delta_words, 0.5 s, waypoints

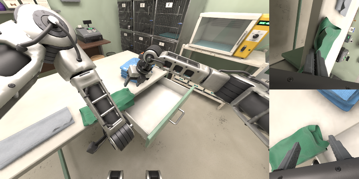R -16 323 391, -41 89 22, 87 31 37, 66. L -159 390 226, -57 55 60, -38 -83 40, 3. Base. Head 0 43. Camera 1242, 0 68 73, 100 0 0

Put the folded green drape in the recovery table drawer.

R right 25 up 4 near 45 tipnear 4 cw 24 tipleft 22 L down 2 tipaway 0 close 1 B500500500 E500499
